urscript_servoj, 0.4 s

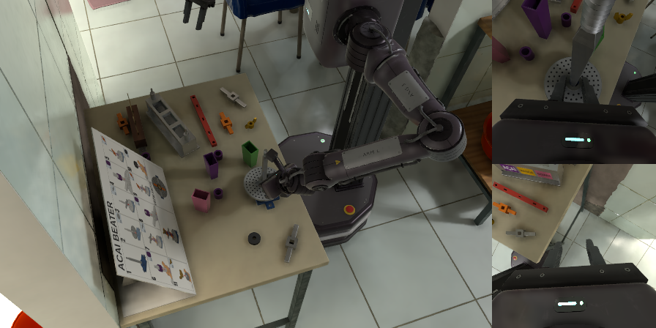R joints 121 77 -121 124 -61 2 -83, 460 -253 182, 32 27 -91, 64 -77 0, 46. L joints 88 105 -119 118 -38 19 -142, 347 328 54, 30 -57 -76, -89 -46 0, 29. Torso joints 723. Base. Camera 568 1048 1240, -12 -55 -83, -98 22 0
servoj([2.1164, 1.3490, -2.1122, 2.1642, -1.0646, 0.0427, -1.4529]) # right
rq_move(148) # right
servoj([1.5287, 1.8329, -2.0702, 2.0577, -0.6557, 0.3320, -2.4752]) # left
rq_move(187) # left
set_torso([0.723])
set_base([0.000, 0.000, 0.0000])

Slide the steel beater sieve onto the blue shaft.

servoj([2.1040, 1.3482, -2.1146, 2.1666, -1.0452, 0.0548, -1.4905]) # right
servoj([1.5294, 1.8280, -2.0692, 2.0568, -0.6565, 0.3301, -2.4701]) # left
rq_move(153) # left
